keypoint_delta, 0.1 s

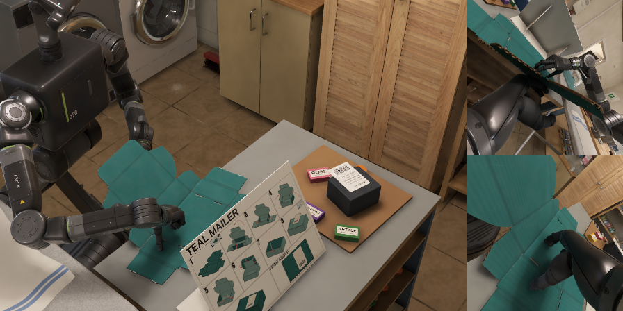R -211 1404 1256, 8 100 -1, 32 -1 95, 92, tips 15 -7 124, 23 100 125, 6 99 125, -10 41 66, -21 39 60. L -329 1357 1433, -48 0 -88, -86 -17 47, 50, tips 15 -14 124, 23 -79 125, 7 -80 125, -10 -40 66, -21 -39 59. Base. Camera 2279, -1 66 75, 100 1 0

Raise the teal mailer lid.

R499512501501499502496502494t500501500i501499500m500500501r500500500l501500499 L528461485498490502503508500t500500500i501499501r500500500l500500500 B500500500
